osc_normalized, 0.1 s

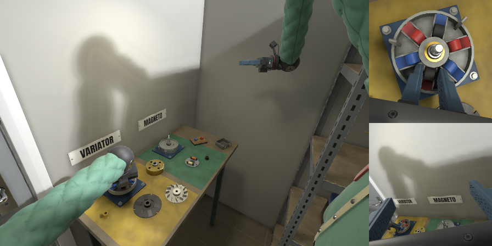R 663 -411 517, 80 59 -7, 58 -80 -14, 110. L 785 216 57, 39 -12 -91, -31 -95 0, 22. Base. Camera 232 433 624, 62 -64 -44, -70 -71 4

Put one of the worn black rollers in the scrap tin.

[0.000, 0.000, 0.000, 0.000, 0.000, 0.000, -1.00, 0.003, 0.000, 0.001, 0.000, 0.000, 0.000, 0.99, 0.000, 0.000, 0.000]
